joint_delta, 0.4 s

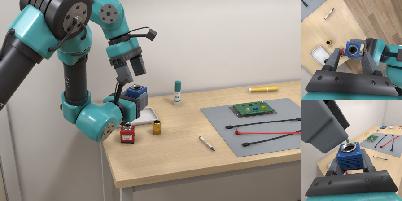R joints -20 43 128 -2 -72 -18, 639 -33 995, 92 40 -1, 40 -92 0, 45. L joints -28 36 92 -4 42 143, 639 -18 1065, 16 -37 -91, -91 -41 0, 60. Camera 17 -1018 1555, 51 74 -44, 82 -57 0

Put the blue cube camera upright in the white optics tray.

R500500500500500500490 L498500505509488490500
